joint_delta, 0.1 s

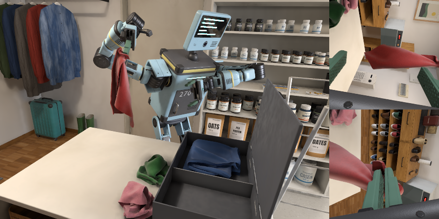R joints 72 118 3 117 -87 99 -50, 287 -540 1366, 59 -50 -63, 61 -25 76, 5. L joints 125 10 -102 134 1 -49 5, 306 -180 1128, 29 -94 -17, -8 -20 98, 110. Torso joints 444. Base. Camera 1216 -910 1467, -79 50 -35, 52 85 4

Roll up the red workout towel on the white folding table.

R501500500501499500500495 B500500500
